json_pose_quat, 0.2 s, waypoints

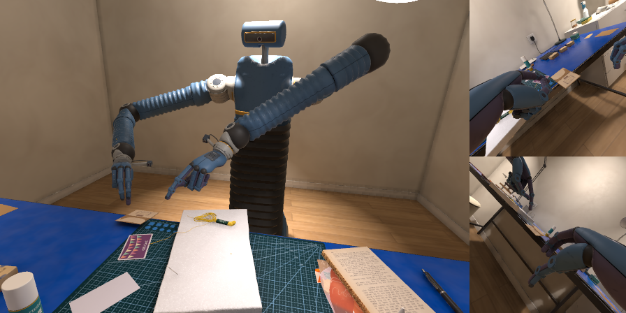R 762 -382 725, 56 34 -76, 66 38 65, 58, tips 15 2 143, 24 75 142, 6 75 142, -9 32 71. L 795 -147 781, 18 -36 -91, -93 25 -28, 0, tips 34 -90 107, 29 -118 142, 5 -31 67, -9 -29 61. Camera 1411 101 1103, -94 -17 -29, -19 98 3
{"right": {"position": [0.762, -0.382, 0.725], "rotation": [0.167, 0.467, 0.813, 0.305], "gripper": 0.058, "thumb": [0.015, 0.002, 0.143], "index": [0.024, 0.075, 0.142], "middle": [0.006, 0.075, 0.142], "ring": [-0.009, 0.032, 0.071]}, "left": {"position": [0.795, -0.147, 0.781], "rotation": [0.037, 0.578, -0.789, 0.204], "gripper": 0.000, "thumb": [0.034, -0.090, 0.107], "index": [0.029, -0.118, 0.142], "middle": [0.005, -0.031, 0.067], "ring": [-0.009, -0.029, 0.061]}}

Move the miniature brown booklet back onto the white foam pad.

{"right": {"position": [0.761, -0.378, 0.725], "rotation": [0.180, 0.470, 0.804, 0.317], "gripper": 0.052, "thumb": [0.015, 0.007, 0.143], "index": [0.024, 0.074, 0.142], "middle": [0.006, 0.073, 0.142]}, "left": {"thumb": [0.035, -0.090, 0.107], "index": [0.029, -0.119, 0.142], "ring": [-0.009, -0.028, 0.061]}}
